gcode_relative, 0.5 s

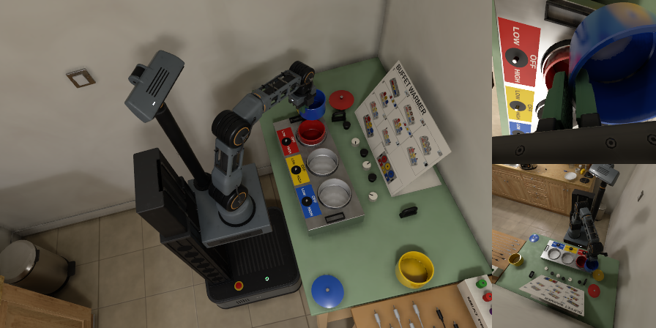R 420 248 1053, -2 0 -100, 89 45 -2, 8. Base. Camera 221 -650 2240, -5 51 -86, 97 -20 -17

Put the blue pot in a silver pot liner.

G91 G1 X-8.5 Y-135.8 Z0.9 A0.0 B-0.4 C-2.3 S0.2
